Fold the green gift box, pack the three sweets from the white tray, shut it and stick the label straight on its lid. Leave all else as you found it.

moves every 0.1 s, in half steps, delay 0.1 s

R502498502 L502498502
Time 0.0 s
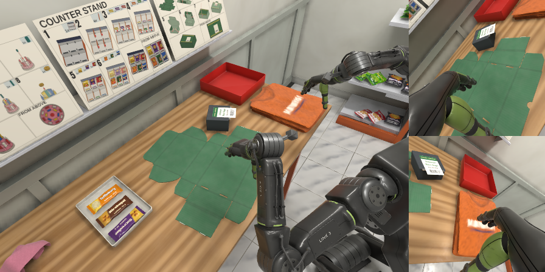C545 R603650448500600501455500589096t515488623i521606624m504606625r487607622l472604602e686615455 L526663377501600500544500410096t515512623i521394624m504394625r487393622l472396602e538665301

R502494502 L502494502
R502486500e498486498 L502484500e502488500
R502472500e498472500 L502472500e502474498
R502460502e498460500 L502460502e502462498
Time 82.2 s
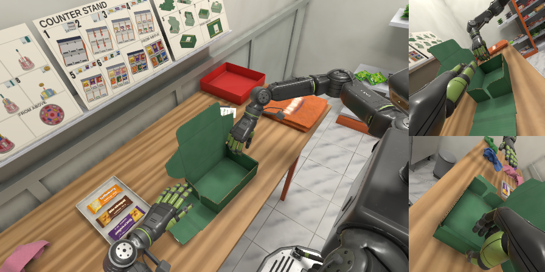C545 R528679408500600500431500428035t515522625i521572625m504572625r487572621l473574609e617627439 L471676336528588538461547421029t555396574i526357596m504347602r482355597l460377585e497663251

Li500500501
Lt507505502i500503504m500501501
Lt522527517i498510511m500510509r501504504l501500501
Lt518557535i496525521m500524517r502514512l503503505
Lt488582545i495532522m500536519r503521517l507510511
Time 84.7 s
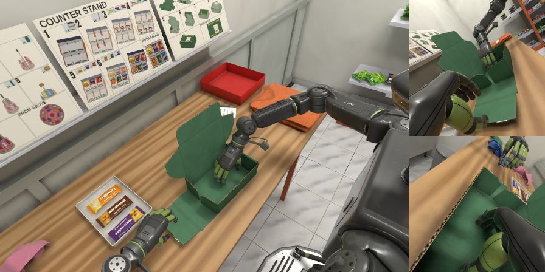C545 R514701393499600500431499428081t515498624i521594625m505592624r487595622l472596607e601638433 L462688335523587544462550422039t515480625i521426625m504426625r488425622l473423609e498666254

Rm498505502 L490514500500498502500
Rt499503501 L494510499
Rt499504501m498505502 L498504500
Rm498506502
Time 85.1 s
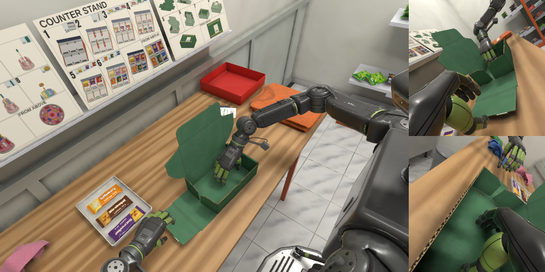C545 R514701393499600500431499428081t515498624i521594625m505592625r487595622l472596607e601638433 L460690334521587545462550422040t515481625i521425625m504426625r488425622l473423609e498667255

hold
Rt499505501m498507502
Rm497507502
Rm497508502 L498498502
L497498503
L497498505
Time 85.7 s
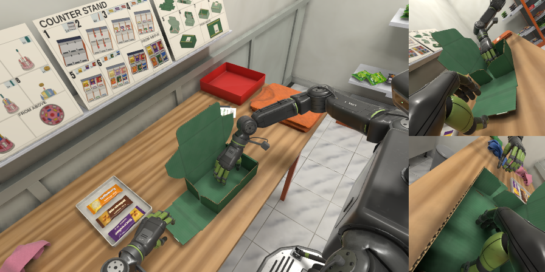C545 R515701393498600500431499427080t515499625i521594625m504593625r487595622l472596607e601638433 L459690334521587545462550422040t515481625i521425625m504426625r488425622l473423609e498666255

R505526503m497508501
Rm497509501
Rt500505500
L495506507
Rm497510501 L488524521
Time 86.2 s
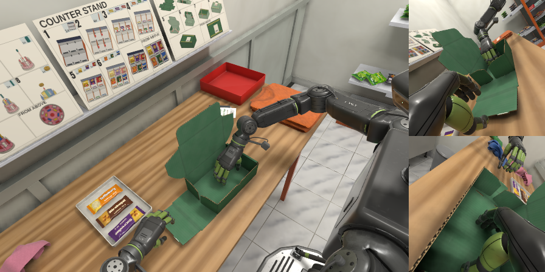C545 R515701393498600500431499427080t515499624i521594625m504593625r487595622l472596607e601638433 L459690335521587545462550422040t515481625i521425625m504426625r488425622l473423609e498666256

L481538533
L476542538502498498500
L487534532
L513520513500502500500
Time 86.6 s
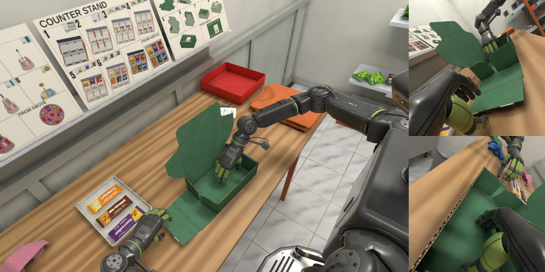C545 R515701394498600499431498427080t515499624i521594625m504593625r487595622l472596607e601638433 L456699342522586546463551422040t515481625i521425625m504426625r488425622l473423609e496668266

Rm497510501 L534506499498504502500
L541500491498504502500
Rm498510501 L540500495500504500500
L537500502500506500500
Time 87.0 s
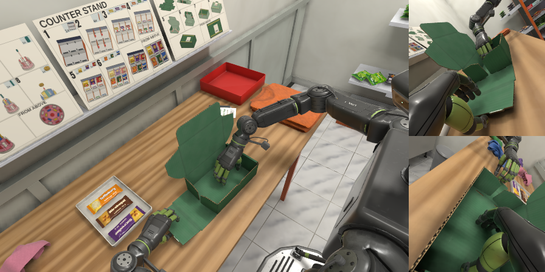C545 R515701394498600500431498427081t515499624i521594625m503595625r487595622l472596607e601638433 L464699341523587545460550423040t515481625i521425625m504426625r488425622l473423609e500671260

L535488511500506500500e507500484
L527460519500506498500
L521438522500506498500
Rt499505501m498508501 L522430524500506500500
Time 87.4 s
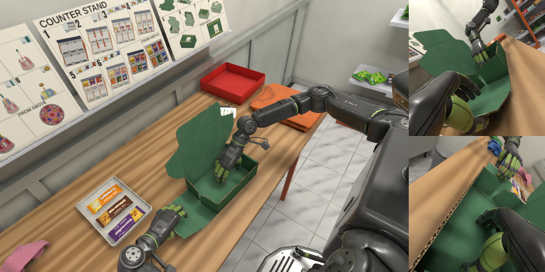C545 R515701394498600500431498428081t516499624i521594625m504596625r487595622l472596607e601638433 L470694343525587544457550425041t515482625i521425625m504426625r488425622l473423609e501670258

Rm499507501 L522432526500508500500
L525436531500508500500t501499500
Rm499506501 L532442536502508498500t501498499
L538450541502510498500
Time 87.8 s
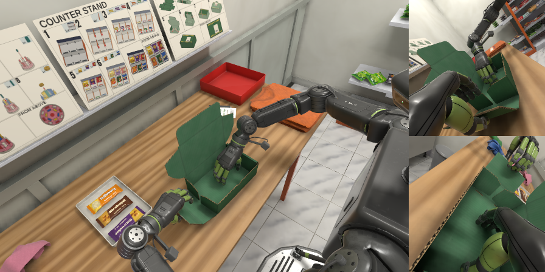C545 R514701394498600500431498428082t516499624i521594625m504596625r487595622l472596607e601638433 L477678350527586542453550428042t515482625i521425625m504426625r488425622l473423609e497667261

Rm499505500 L541456544500510500500t500497499
L544464550500508500500t500497500
Rt498506501 L547474553500508500500
Rm499504501 L549482555500508500500
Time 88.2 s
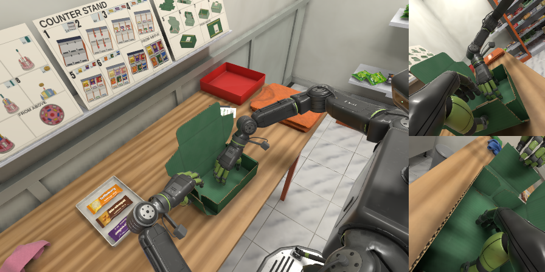C545 R514701394499600500431499428082t516499624i521594625m504596625r487595622l472596607e601638433 L486670360530587540447550431040t516481624i521425625m504426625r488425622l473423609e495667269

L551490554500508500500
Rt498506500 L551500556500508500500t499498500e500504539
Rm500503501 L543504548502508500500
Rm500502502 L522502526t499499500
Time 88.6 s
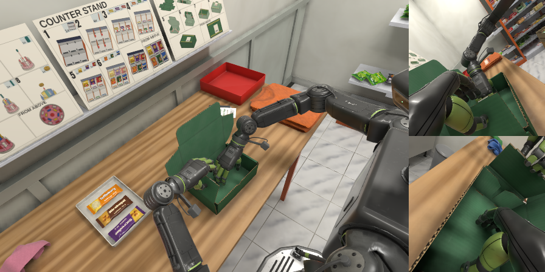C545 R514701394499600500431499428082t516499624i521594625m504597625r487595622l472596607e601638433 L498669371532587538443550435039t515480624i521425625m504426625r488425622l473423609e496668278

hold
Rt497506501
Rm500501502 Lt499499500
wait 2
Rt497507500m500501501 L500502500
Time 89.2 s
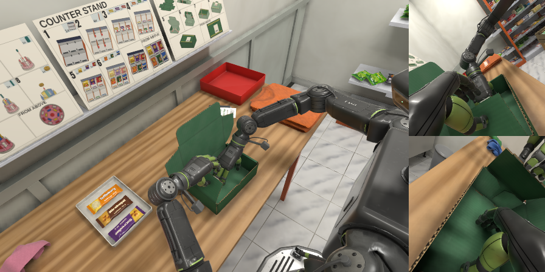C545 R514701394498600500431498428082t516498624i521594625m504596625r487595622l472596607e601638433 L498669372533586538443550435039t514480624i521425625m504426625r488425622l473423609e496668278

hold
Rm500500501
L500502502t501500500
Rt496508501
Rm499499502 L498502500t501501500
L478492482500504498500
L452482457501506496500t500497500i500504500m500504500r500504500l500504500
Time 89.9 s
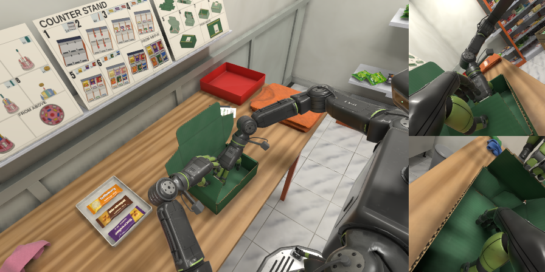C545 R514701394498600500430499428082t515498624i521594625m504596625r487595622l472596607e601638433 L498669372533586538443550435039t515480624i521425625m504426625r488425622l473423609e496668278

Rt496508501m500498502 L435478439503506495500t499500500i500505500m500505500r500505500l500505500
L429482428503504497500t499500500i500505500m500505500r500505500l500505500
Rm500498501 L424490423502502498500t500501500i500505500m500505500r500505500l500505500
Rt496509500m500498501 L419500420t501493499i500503499m500501499
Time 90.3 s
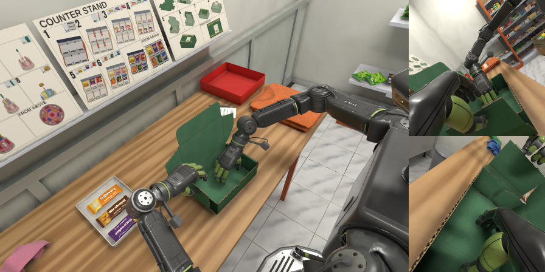C545 R514701393498600499431498428082t515498624i521594625m504595626r487595622l472596607e601638433 L485665359536585538442553438034t515480624i521430625m504431625r488429622l472428609e493664273

L419510422t502480496i499508498m501504499
Rt496510500 L422522427t503470491i499513496m501506498
Rm500497501 L443548447t500502501i500497501m500499501
Rt496510501 L466576469t499511504i501494502m500498501
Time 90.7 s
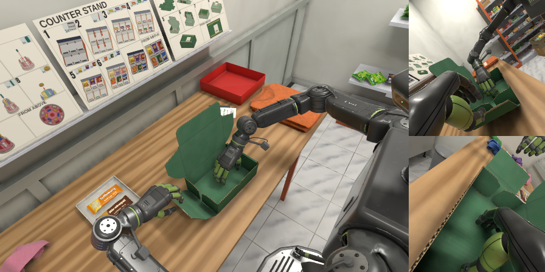C545 R514701393498600499431498428082t515498624i521594625m504595625r487595622l472596607e601638433 L466669341537584539442554439003t517457619i520442623m505437624r488433622l472431609e490658269

L493576497
Rm500497502 L517556521e511520502
Rt497511501 L531536538e511520502
L537522545
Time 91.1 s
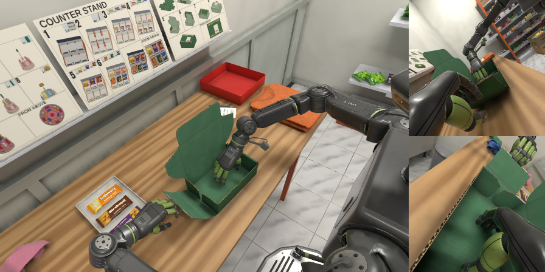C545 R514701393499600500431499428081t515499624i521594625m504595625r487595622l472596607e601638433 L465682340537585538442553438023t515472624i521434625m504434625r488433622l472431609e492661270

L537500545
Rm500496501 L536476541
L538468541
L541474544
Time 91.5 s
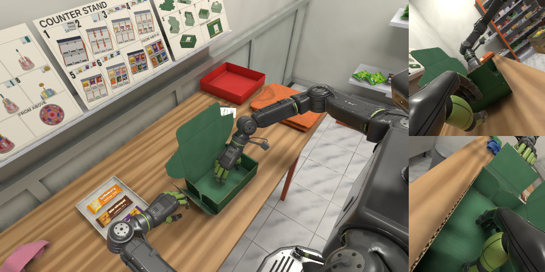C545 R514701393498600500431499428080t514500624i521594625m504595625r487595622l472596607e601638433 L473683349537585538442553438023t515472625i521434625m504434625r488433622l472431609e494664271

L541486546m499500500
Rm501496502 L541494548
L541506544
Rt498509501 L538518541
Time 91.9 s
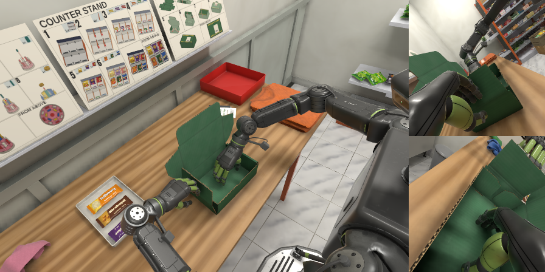C545 R514701393498600500431499428080t514500624i521594625m504595625r487595622l472596607e601638433 L483679360537585538442553438023t515473625i521434625m504434625r488433622l472431609e496668275

L529526528
L519528512
L513534505
Rm500496501 L508538507i500499501m501500501
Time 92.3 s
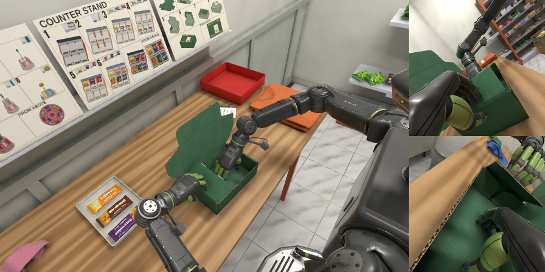C545 R514701393498600500431498428080t514500625i521594625m504595626r487595622l472596607e601638433 L488683365537584539442554439024t515473625i521434625m503433625r488433622l472431609e498671276

Rt499508500 L504538507493500504500
Rm500495501 L501536506486500509500
L499532506481500516500
L499534506476500522500i500503499
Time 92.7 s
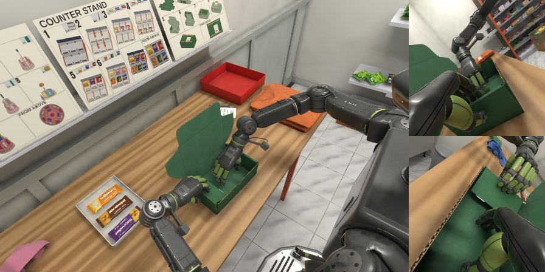C545 R514701394498600500431498428080t514500624i521594625m504595625r487595622l472596607e601638433 L489689366533588534440548436026t515473625i521431626m504431626r488432622l472431609e498671278

L497534507474500522500m500504499r500502500e487482505
L497530507474500522500
Rt500507501m500494501 L497526505473500524500i499503499m500504499
L499524504473500524500t500496500i499502500m500503499l500504500
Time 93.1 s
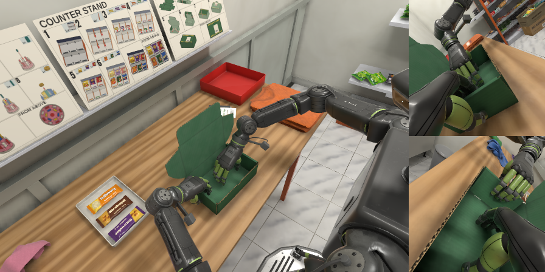C545 R514701394498600500431498428080t514500624i521594625m504595625r487595622l472596607e601638433 L489696368518597518433525430025t515473625i521433625m504433626r488432622l472431609e496668280

L496516501479500517500t500495500i500501500m500502499r500501500l500505500
Rt500507501 L490510494490498508500t500495500i501500500l500505500
L488508490498498500500t500497499i500503499
Rm500493500 L487508487503498495500t501485495i499511497m500507498r500504499l500502500
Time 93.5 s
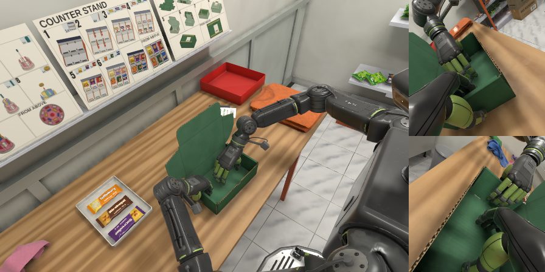C545 R514701394498600500431499428080t514500624i521594625m504596625r487595622l472596607e600638433 L489698368508599508431511428023t516469625i521431626m504431626r488431622l472434609e495666282

Rt500506500 L484506485507498492500t502474489i499518494m500511496r500506498l501503499
L482504485508498492500t503470486i499521493m500513495r500507498l501504499
Rt501505501 L485502487505498495500t503472487m500514495r501508498
Rm500493501 L487500488503496495500t503474488l501504499
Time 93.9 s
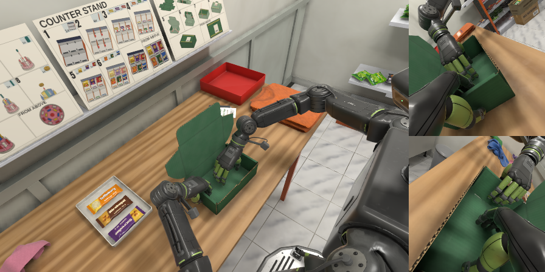C545 R514701394499600500431499428078t514502624i521594625m504595625r487595622l472596607e600638433 L488698367513598513431519430017t516464623i520432625m504432625r487432622l472433609e496667281

Rt501503501 Lm501511496l501504499
Lr500506498
Rt501503500
Lt502480491i500513496m500506499r500502500l500501500
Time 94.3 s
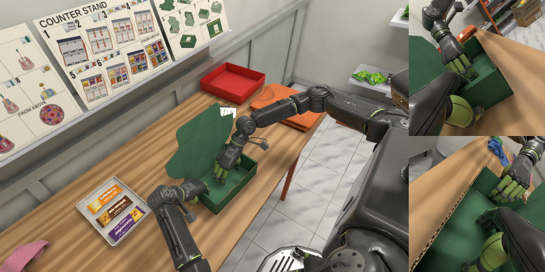C545 R514701393499600500431499428078t514501625i521594625m504593625r487595622l472596607e600638433 L487699366515598515432521429004t516458621i520440623m505439623r488438620l473436609e496668280

Rt501503500m500496501
Rm500496502 Lt503479491i500514495m500507498
Rm500497502 Li500516494m500508497r500504499l500502500
Rt502503501 L498498498500500502500
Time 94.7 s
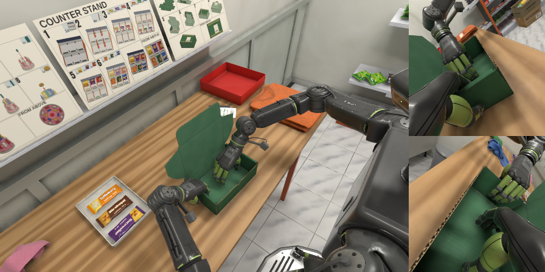C545 R514701393499600500431499428078t514500624i521594625m504593625r487595622l472596607e600638433 L487698366515598514433521429004t516458622i520440624m504439624r488437621l473435609e496668280

Rt502502501 L498502500495508505500
R511518502m500498501 L500506502488518511500t502477489m500508496l500502500
R515474501498500498500e514484509 L503512503487522515500
R518420500493500504500m500498501e527458519 L505518505487520515500
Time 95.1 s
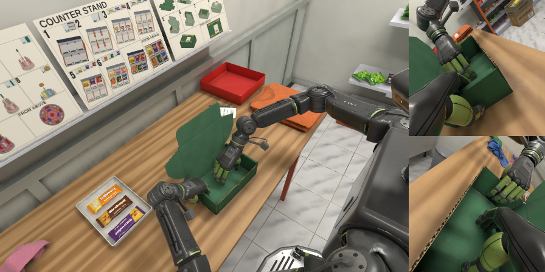C545 R515701393499600500431499428077t515501625i521594625m504593626r487595622l472596607e602637434 L487699367510599509425513435003t517458622i521440624m504440623r488440621l473437609e494665284

R519382492488504511500t500498500m500501500 L505516503490512510500t500478490m500507498r500502500l500501500
R527388482487508513500t499497499m500503499 L504516501495506503500t502475488i499515495m500506499
R546420467480516521500
R563454451471524527500
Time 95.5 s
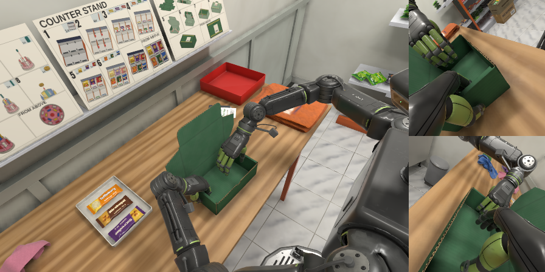C545 R519681391492599493429489430078t516500625i521594625m504593626r487595622l472596607e609630437 L487699367505600503420506440003t518459622i521440624m504441623r488442620l473438609e494663287

R566476448469526527500 Lr500502500l500501500
R555484453475524524500
R549490452476522522500 L504516499
R536492461482514518500
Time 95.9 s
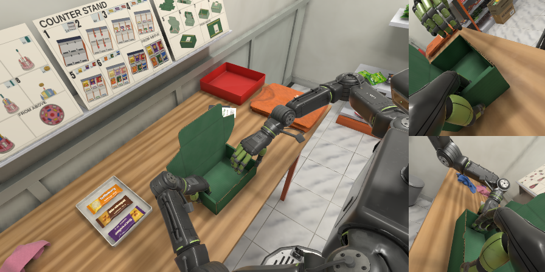C545 R532673379467591476423459451080t515499624i521594625m504594625r487595622l472596607e633633440 L487699367505600503420506441003t518458622i521439625m504441624r488443621l473439609e494663287

R518494482490506508500 Lr500503499l500501500
hold
hold
hold
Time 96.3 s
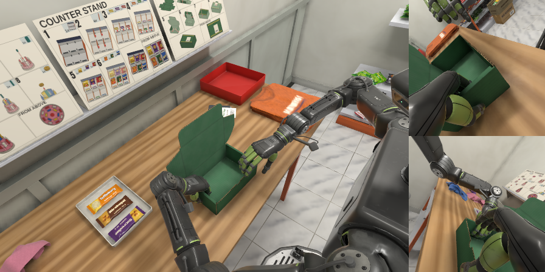C545 R535672375460587471423452458080t515499624i521594625m504594625r487595622l472596607e637635439 L487699367505600503420506441003t518458622i521440625m504441624r487443621l473440609e494663287

hold
hold
R500502500
hold
hold
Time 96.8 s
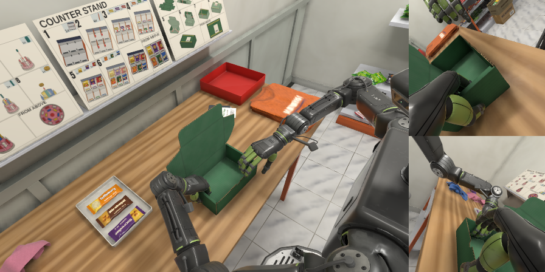C545 R535673375461587471423452458080t515499624i521594625m504594625r487595622l472596607e636635439 L487699367505600503420506441003t518458622i521440625m504441624r487443621l473440609e494663287

hold
R527496537505500495500 L504514499t500487495i500508498m500503499r500501500
R551494575510498488500 L504512499t501500500i500501500m500501500r500501500
R563492592513498485500 L504508499t500502500i500498500m500498500r500498500l500498500
R570492593513498485500 L502504500t500504500i500496500m500496500r500496500l500495500
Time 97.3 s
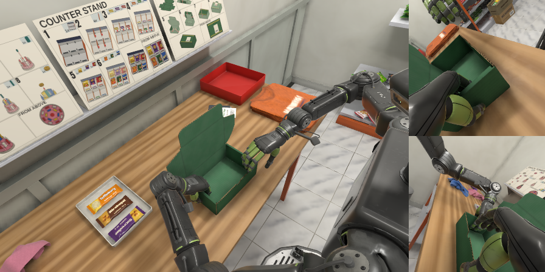C545 R542672386466591476421459455080t515499624i521594625m504594625r487595622l472596607e648628438 L487699367505600503419506441005t519460623i521439625m504441624r487443621l473440609e494664287

R574490592513498485500 L500494500t498512500i500489500m500488500r500491500l500491500
R574492594513496483500 L500488498t497520501i500484500m500486501r500486500l500489501
R572492595513496483500 L499452496498490502500t497516501i500491500m500490501r500487501l500489500
R570492595515498482500 L498406492497476505500t498506501i500501500m500498501r500494501l500495500
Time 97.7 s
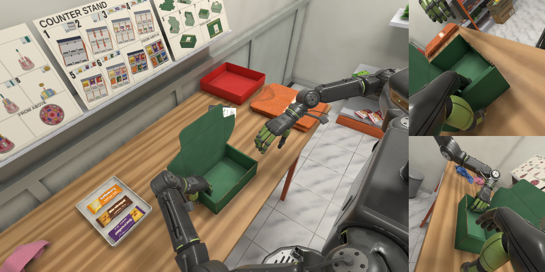C545 R558671407477596484418473450080t515499624i521594625m504594625r487595622l472596607e664625433 L487698367505600502420505440034t516475623i521425625m504428625r487431621l473429610e493662287

R573492597515498482500 L492396471497472505500t499512501i500493500m500490500r500487500l499487500
R572494595515496482500 L484416444498474502500t500511501i500490500m500489500r500488500l500490500
R549494565510498488500 L471444416502478500500
R520496526505500493500 L462466392503480497500l500497499
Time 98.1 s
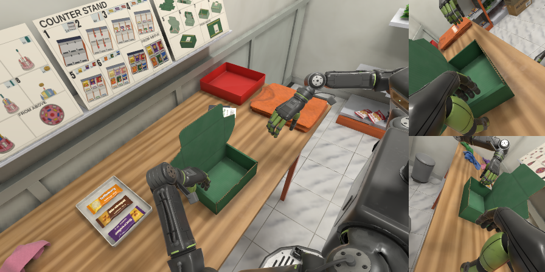C545 R573670428489599494416487447080t515499624i521594625m504594625r487595622l472596607e671623430 L484678359501600502433502425056t515488625i521417625m504417625r487417622l473416610e489657275

L457478378505482495500
L456480377505484495500e514476386
L458480376505484497500l500499500
L460478382505484497500
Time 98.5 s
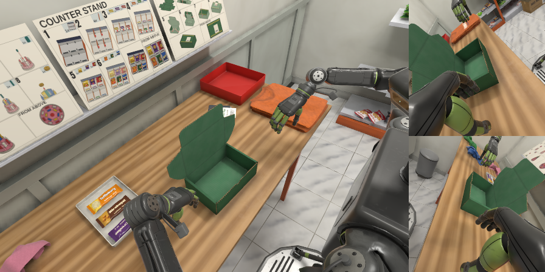C545 R574670430491599495416489447080t515499624i521594625m504594625r487595622l472596607e670623430 L474673333504600506445507417060t515490625i521416625m504416625r487415622l473414609e492653249

L472484418503488497500
L489492468
L499498496
hold
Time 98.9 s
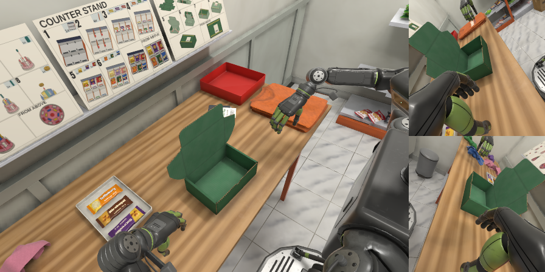C545 R574670430491599495416490447080t515499624i521594625m504594625r487595622l472596607e670623430 L469671319505599509451510413060t515490625i521416625m504416625r487415622l473413609e495649241

hold
hold
L503498497
R503496495 L505498497
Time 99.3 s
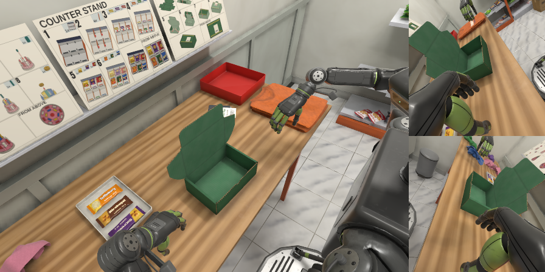C545 R574670430491599495416490447080t515499624i521594625m504594625r487595622l472596607e670623430 L469671319505599508451510413060t515490625i521416625m504416625r487415622l473413609e495649241

L503498497
hold
hold
hold
B502503494
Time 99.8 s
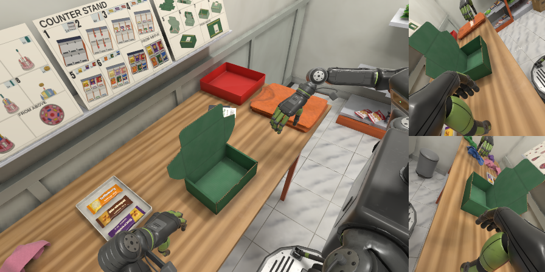C545 R574670429491599495416490447080t515499624i521594625m504594625r487595622l472596607e671623430 L469671319505599508451510413060t515490625i521416625m504416625r487415622l473413609e495649240

B507511480
B513521463
B518529449
B521533442
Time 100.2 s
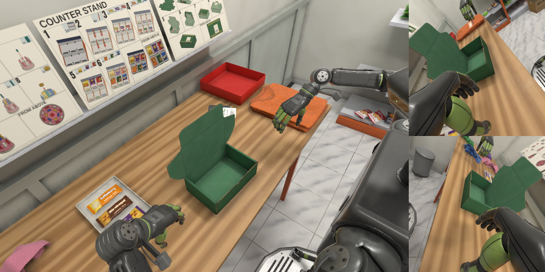C545 R578670429490599495412489454080t515499624i521594625m504594625r487595622l472596607e673623419 L464670328505600508444510418060t515490625i521416625m504416625r487415622l473413609e479649249

B522533442
B519530448
B514523460
B508512478
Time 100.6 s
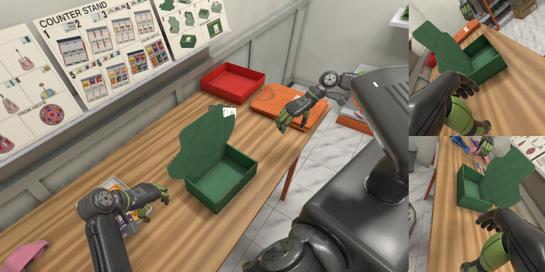C545 R580670427490599497406490468080t515499624i521594625m504594625r487595622l472596607e674623406 L452671344508599507432510427060t515490625i521416625m504416625r487415622l473413609e460649262

hold
hold
hold
hold
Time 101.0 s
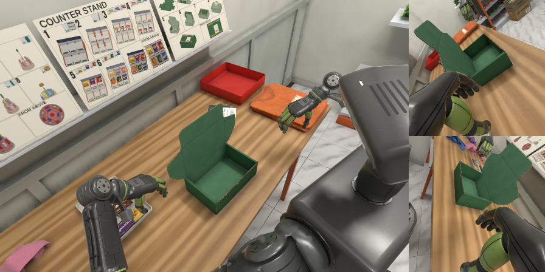C545 R582670427490599497405489471080t515499624i521594625m504594625r487595622l472596607e674623401 L451671349507600507429510430060t515490625i521416625m504416625r487415622l473413609e454649266

R494498499
hold
hold
hold
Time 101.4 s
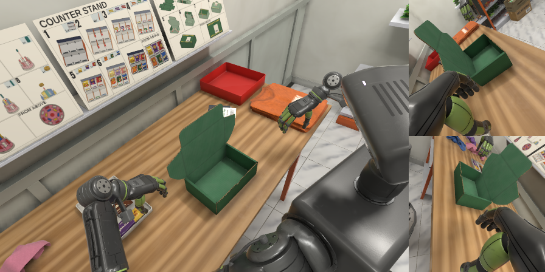C545 R581670427490599497405490471080t515499624i521594625m504594625r487595622l472596607e674623402 L450671349508599507430510430060t515490625i521416625m504416625r487415622l473413609e455649266

L470506511498474500500
L433518523496448501500
L420522526496438501500
L420522526498436500500
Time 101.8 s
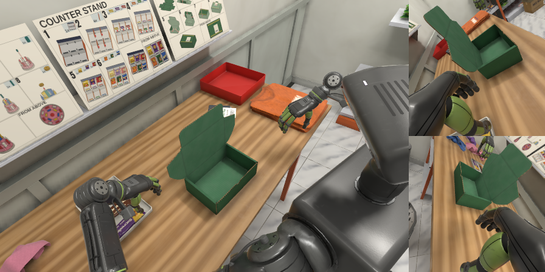C545 R582670427490599497405490471080t515499624i521594625m504594625r487595622l472596607e674623402 L444673352506600506444508417060t515490625i521416625m504416625r487415622l473413609e455649266

L420522528498436500500
L420520528496438501500
L420520528497438503500
L420522528497436503500
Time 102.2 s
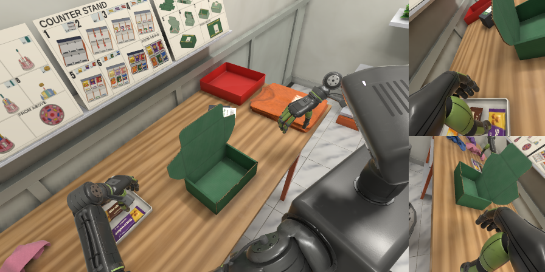C545 R581670427490599497405490471080t515499624i521594625m504594625r487595622l472596607e674623402 L424679359504600505494505400060t515490625i521416625m504416625r487415622l473413609e454651271

L420522528497436503500
L420520528497436503500
L422520527498436500500
L422522527498436500500
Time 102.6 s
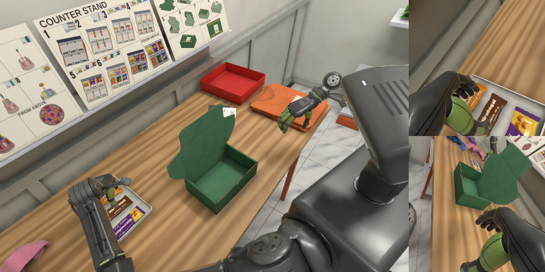C545 R581670427490599497405490471080t515499624i521594625m504594625r487595622l472596607e674623402 L408684365501600503535502406060t515490625i521416625m504416625r487415622l473413609e454652278

L422524527497438503500
L426522527495442503500
L454510516497462503500
hold
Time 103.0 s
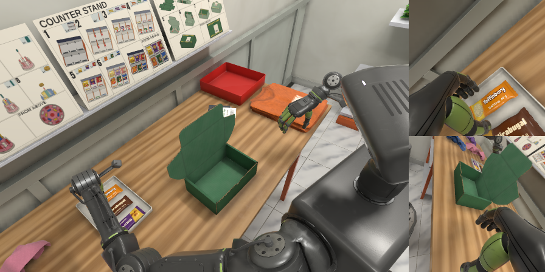C545 R581670427490599497405490471080t515499624i521594625m504594625r487595622l472596607e674623402 L390689372501600500575499434060t515490625i521416625m504416625r487415622l473413609e454651296

hold
L502498498
L500504500
L503526503500502500500
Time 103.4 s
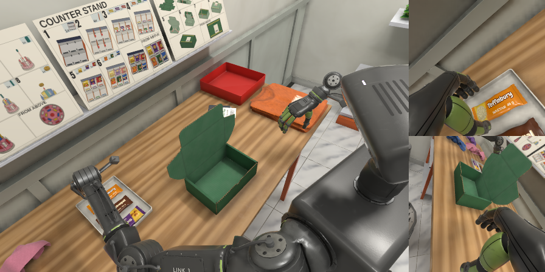C545 R582670427490599497405490471080t515499624i521594625m504594625r487595622l472596607e674623402 L389689372500600500577500436060t515490625i521416625m504416625r487415622l473413609e454651296

L508550507
L507552505502502500500
L502540500
L500528498
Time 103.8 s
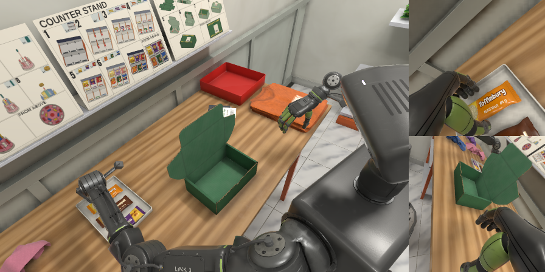C545 R581670427490599497405490471080t515499624i521594625m504594625r487595622l472596607e674623402 L390698373500600500576500435060t515490625i521416625m504416625r487415622l473413609e456654297

L502518500
L502508500
L502506498
Lm501500500
